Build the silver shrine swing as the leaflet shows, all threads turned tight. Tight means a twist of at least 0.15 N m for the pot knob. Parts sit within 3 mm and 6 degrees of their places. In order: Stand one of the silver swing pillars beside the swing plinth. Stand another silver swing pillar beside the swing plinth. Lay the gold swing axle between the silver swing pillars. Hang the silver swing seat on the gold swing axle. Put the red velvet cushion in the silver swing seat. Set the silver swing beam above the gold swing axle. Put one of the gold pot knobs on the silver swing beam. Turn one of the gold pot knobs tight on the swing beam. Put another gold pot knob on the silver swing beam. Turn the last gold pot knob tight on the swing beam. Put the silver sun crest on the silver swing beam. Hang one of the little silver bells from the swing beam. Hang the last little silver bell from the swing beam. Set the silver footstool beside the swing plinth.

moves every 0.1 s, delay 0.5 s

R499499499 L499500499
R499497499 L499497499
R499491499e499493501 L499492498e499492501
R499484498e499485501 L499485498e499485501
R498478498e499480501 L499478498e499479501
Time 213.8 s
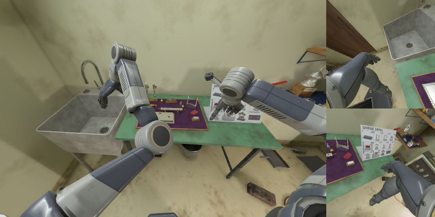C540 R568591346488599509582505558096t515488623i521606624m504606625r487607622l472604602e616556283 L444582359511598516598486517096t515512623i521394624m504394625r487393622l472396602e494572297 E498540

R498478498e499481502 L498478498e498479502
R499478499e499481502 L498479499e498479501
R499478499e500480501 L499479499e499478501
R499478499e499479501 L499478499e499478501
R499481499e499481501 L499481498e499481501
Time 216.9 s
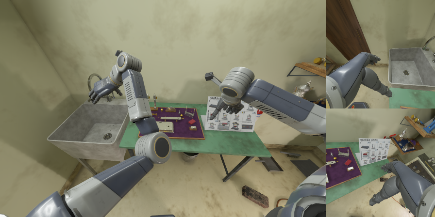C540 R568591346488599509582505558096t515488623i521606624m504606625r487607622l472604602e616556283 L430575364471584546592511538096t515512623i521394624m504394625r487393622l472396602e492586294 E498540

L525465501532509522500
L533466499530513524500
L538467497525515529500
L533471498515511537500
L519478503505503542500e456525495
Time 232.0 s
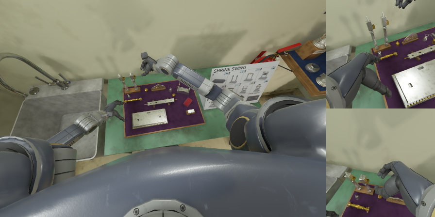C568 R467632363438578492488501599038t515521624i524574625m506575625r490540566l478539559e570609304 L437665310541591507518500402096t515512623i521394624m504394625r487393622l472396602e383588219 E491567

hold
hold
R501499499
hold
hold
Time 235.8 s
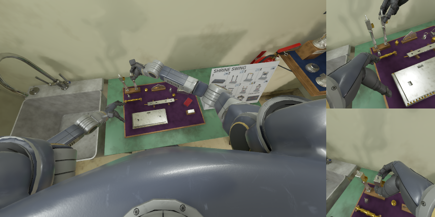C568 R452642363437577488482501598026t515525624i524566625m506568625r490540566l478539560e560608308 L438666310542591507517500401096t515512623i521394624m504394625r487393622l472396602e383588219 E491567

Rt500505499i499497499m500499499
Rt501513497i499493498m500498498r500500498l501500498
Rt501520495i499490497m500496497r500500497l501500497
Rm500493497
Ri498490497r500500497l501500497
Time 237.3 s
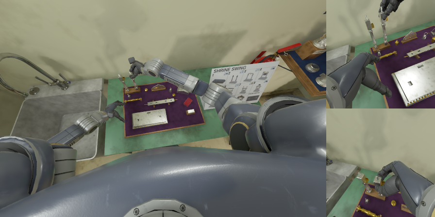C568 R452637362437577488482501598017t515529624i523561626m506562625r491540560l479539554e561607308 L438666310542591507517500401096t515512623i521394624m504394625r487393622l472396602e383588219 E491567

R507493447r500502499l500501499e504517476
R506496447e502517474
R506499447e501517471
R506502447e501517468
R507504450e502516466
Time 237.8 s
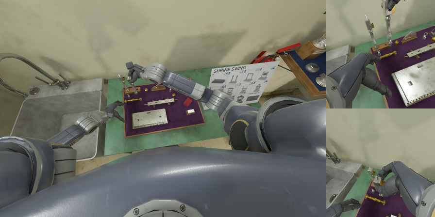C568 R456628341437577490483499599017t515529624i523561626m506562625r490541557l478541551e566615299 L438666310542591507517500401096t515512623i521394624m504394625r487393622l472396602e383588219 E491567

R507506458500500500500e504512470
R505507469e506506480
R504508480e506502490
R503509490
R502508496
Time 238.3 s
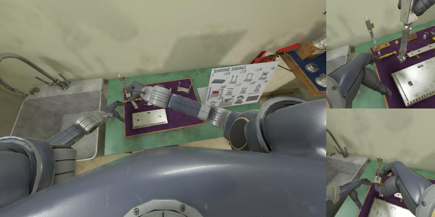C568 R459627313437577489483499599017t515529624i523561626m506562625r490542556l478542551e567625282 L438666310542591507517500401096t515512623i521394624m504394625r487393622l472396602e383588219 E491567

R501505499
R501503499
hold
hold
hold
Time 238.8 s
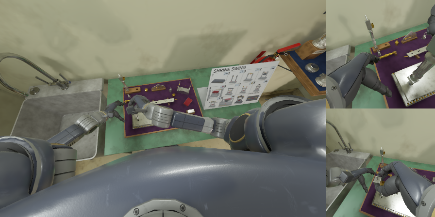C568 R461632301437577490483500599017t515529624i523561626m506562625r490542556l478542551e570626276 L438666310542591507517500401096t515512623i521394624m504394625r487393622l472396602e383588220 E491567

R502500500499501501500
R502502500499502501500
R502503499499502501500
R501503499499502501500
R501503500499502501500
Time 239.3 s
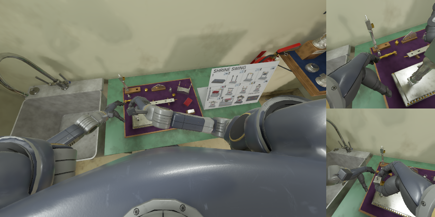C568 R461633301437577489483500599017t515529624i523561626m506562625r490542556l478542551e570626276 L438666310542591507517500401096t515512623i521394624m504394625r487393622l472396602e383588219 E491567

R502504499
R502504499
R501503500
hold
hold
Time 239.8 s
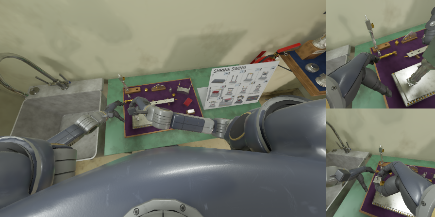C568 R461635301435576490487502599017t515529624i523561626m506562625r490542556l478542551e571626275 L438666310542591507517500401096t515512623i521394624m504394625r487393622l472396602e383588219 E491567

hold
R502503499
R502507499
R502506499
R501504498
R501502499
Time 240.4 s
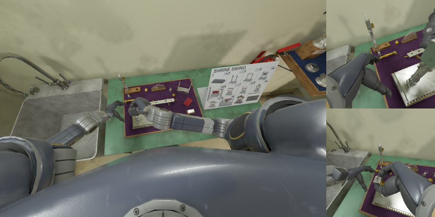C568 R461636301435576490487502599017t515529624i523561626m506562625r490542556l478542551e572625276 L438666310542591507517500401096t515512623i521394624m504394625r487393622l472396602e383588219 E491567

hold
hold
Rt501509498i499495498m500497499
Rt499500500i500499500m500499500
Rt500498500i500502500m500502500
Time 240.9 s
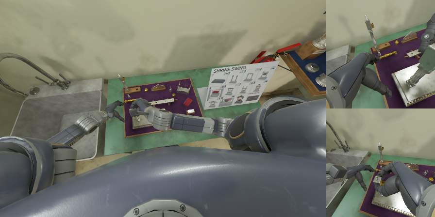C568 R461639301435575490487501599017t516529624i524561626m506562625r490542556l478542551e573625276 L437666310542591507517500401096t515512623i521394624m504394625r487393622l472396602e383588220 E491567

Rt500497500i500503500m500503500
Rt500497500i500504500m500504500
Rt500493500i500510500m500508500r500499502l500499501
Rt500493500i500510500m500509501r500497503l501497503
Rr500499506l501498505
Rt499497500r500499504
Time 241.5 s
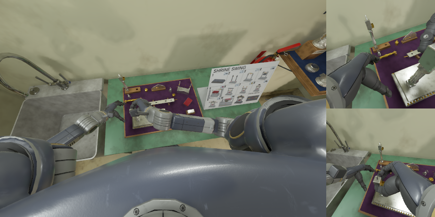C568 R461639301435576490487502599021t516527625i524563626m506564625r490542556l478542551e573625276 L437666310542591507517500401096t515512623i521394624m504394625r487393622l472396602e383588220 E491567

Rr500500503l500500502
Rm500501500r500500502l500500503
Rr500500502
Rr500500502l500500503
Rr500500502
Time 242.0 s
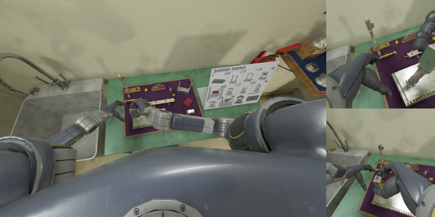C568 R461639301435576490487502599039t516520625i524574626m506573626r490540561l479539555e573625276 L437666310542591507517500401096t515512623i521394624m504394625r487393622l472396602e383588219 E491567

Rr500500502
Rr500500502l501500501
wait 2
R506493500
R511487502
R515484508501499499500
R516483517501498496500
R511487533501495493500e499492521
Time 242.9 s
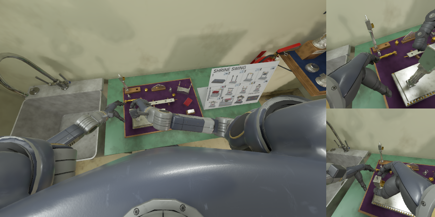C568 R461639301435576490487502599040t515519625i524574626m507574626r490540566l479539559e573625276 L437666310542591507517500401096t515512623i521394624m504394625r487393622l472396602e383588219 E491567

R503492545502493491500e493486536
R494492549503495491500e486480546
R486491549504497492500e480476548
R480490546505500493500e474474545
R475490544505502493500e469473539
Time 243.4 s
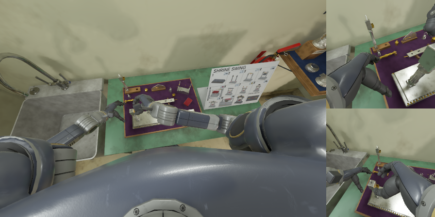C568 R467632307439578489485501599040t515519625i524574626m507574626r490540566l479539560e575622283 L437666310542591507517500401096t515512623i521394624m504394625r487393622l472396602e383588220 E491567

R471492542504503494500e465473533
R469495540504503495500e463474527
R469499537503503495500e463476520
R471503534501502495500e463478514
R478506527500501496500e470483509
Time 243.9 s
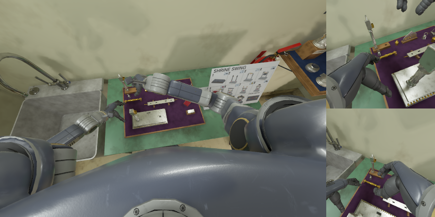C568 R461628334453588491478498598040t515519625i524574626m507574626r490540566l479539560e563608307 L438666310542591507517500401096t515512623i521394624m504394625r487393622l472396602e383588219 E491567

R485508520500501497500e478488505
R492507513500501498500
R496505508500500499500
R498504505
R499502503500500499500
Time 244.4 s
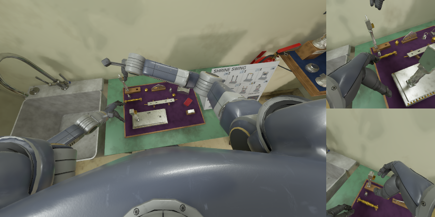C568 R443627355463593495481498598040t515519625i524574626m507574626r490540566l479539560e543595317 L438666310542591507517500401096t515512623i521394624m504394625r487393622l472396602e383588219 E491567

R500500501
R501499500500500500500
hold
hold
R500505498i500501500m500501500
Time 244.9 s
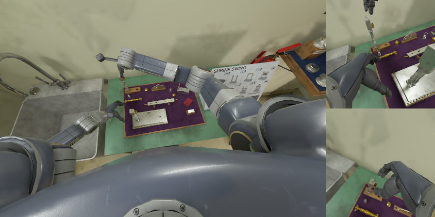C568 R439630361466594494481499598040t515519625i524574626m507574626r490540566l479539560e538593318 L438666310542591507517500401096t515512623i521394624m504394625r487393622l472396602e383588219 E491567

R497511498
R495514498
R495515498
R495516497
R496514498
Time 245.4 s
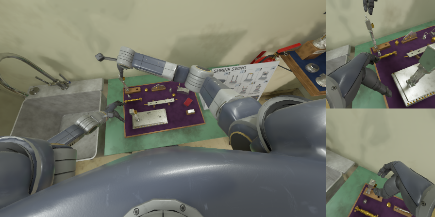C568 R438631361466594494481499598041t515519625i524574626m507575626r490540566l479539560e537593318 L438666310542591507517500401096t515512623i521394624m504394625r487393622l472396602e383588219 E491567

R498510499
R499506499499501500500
R499504498
R500502498
R501501499
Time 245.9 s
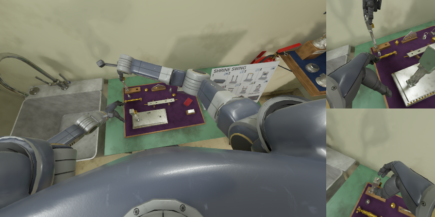C568 R435640360466594494481499598041t515519625i524575626m507575626r490540566l479539560e534595316 L438666310542591507517500401096t515512623i521394624m504394625r487393622l472396602e383588219 E491567

hold
R501499499
hold
hold
hold
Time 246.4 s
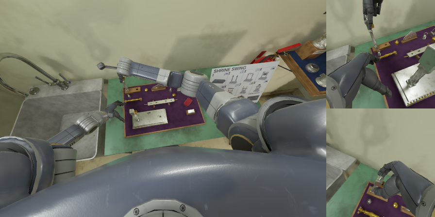C568 R434643360467594493482500598041t515519625i524575626m507575626r490540566l479539560e533596315 L438666310542591507517500401096t515512623i521394624m504394625r487393622l472396602e383588219 E491567

Rt500506500i500494500m500494500
hold
Ri500494500m500494500
Rt500505500i500494500m500494500
Rt500505500i500494500m500494500
Rt500505500i500494500m500494500
Rt500505500i500494500m500494500
Rt500505500i500494500m500494500
Rt500504499i500497499m500498499
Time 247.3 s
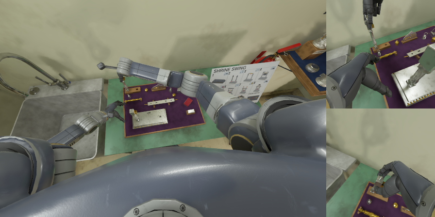C568 R434642360467594493482500598030t515524625i524569626m507569626r490540566l479539560e533596315 L438666310542591507517500401096t515512623i521394624m504394625r487393622l472396602e383588219 E491567

Rt501511497i499496498m499496497r500500498l500500498
Rt502518494i499493497m499494496r500500497
Rt502519494i498492497m499492496l500500497
Ri498490497m500491497r500500497
Rr500500497l501501497
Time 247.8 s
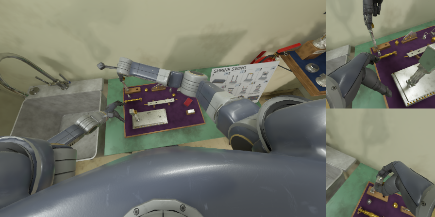C568 R434642360466594493482500598019t515528625i524562626m507562627r490540566l479539560e533596315 L438666310542591507517500401096t515512623i521394624m504394625r487393622l472396602e383588219 E491567

R501495499
R501487499i499490497r500500497l501501498
R503481498500498501500r500500497l500500498e504493506
R505480497501495500500e509493507
R508484494501491500500m499491496r499501498l500500498e513497505
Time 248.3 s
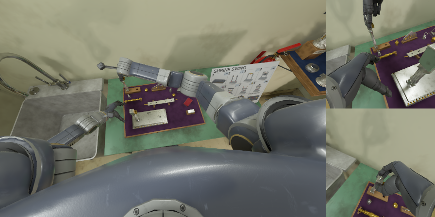C568 R434643360467594493482500598017t515530624i523562626m506562625r490540562l479539557e533596315 L438666310542591507517500401096t515512623i521394624m504394625r487393622l472396602e383588219 E491567

R511492491500486500500e518502503
R513497490500483500500e521503502
R514498489500481500500r500501499l500501499e521503501
R514498489500481500500e520502501
R513498489500482501500e518501501
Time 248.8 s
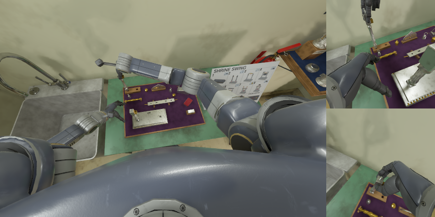C568 R435635359467594493476499597017t515530624i524562626m507562626r491540558l479540553e537593317 L438666310542591507517500401096t515512623i521394624m504394625r487393622l472396602e383588219 E491567

R513498489499482501500r500501499l500501499
R513498488499481500500
R513498488500481500500
R513498489500481500500
R514498489500481500500
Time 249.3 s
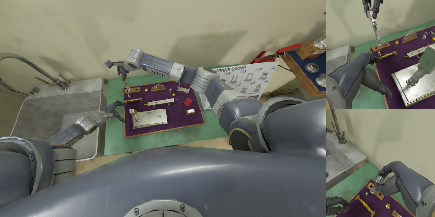C568 R442634353471594482446499584017t515530624i524562626m506562625r490541557l478541552e548595318 L438666310542591507517500401096t515512623i521394624m504394625r487393622l472396602e383588219 E491567

R514498489500482500500
R514498489500482500500
R513498488500481500500
R513498488500481500500 L504496498499500501500
R513498489500482500500e500495503 L510491497497500501500
